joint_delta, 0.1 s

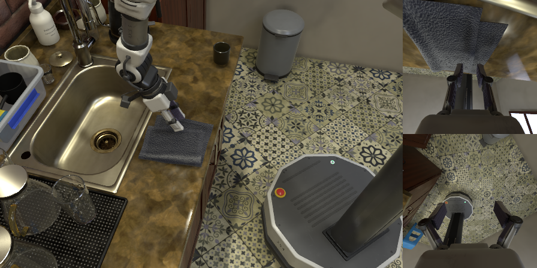R joints 114 0 67 0 -47 0, 679 -247 1054, 0 0 -100, 0 -100 0, 96. L joints 102 59 85 -18 -37 15, 308 548 850, -24 -35 -91, 82 -57 0, 30. Torso joints 825. Camera -227 796 1569, 51 -31 -80, -51 -86 1

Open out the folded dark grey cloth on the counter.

R499500498500499500500 L455465480571510441500
